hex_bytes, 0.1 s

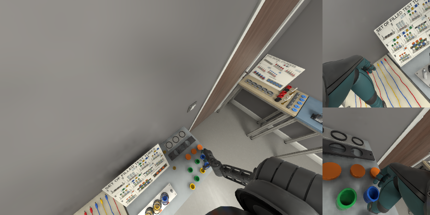R 370 1019 169, 0 100 0, 5 0 100, 49, tips 15 15 125, 24 79 126, 6 79 125, -10 40 66. L -247 814 -354, 0 100 0, 59 0 -81, 96, tips 15 12 123, 21 -106 124, 4 -106 125, -13 -107 122. Base. Camera 1057, 0 83 56, 100 0 0

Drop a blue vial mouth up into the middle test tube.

8077F982C800800800971800800800800800800800800800800800800800800800800800800000800800800800800800800800800800800800800800800
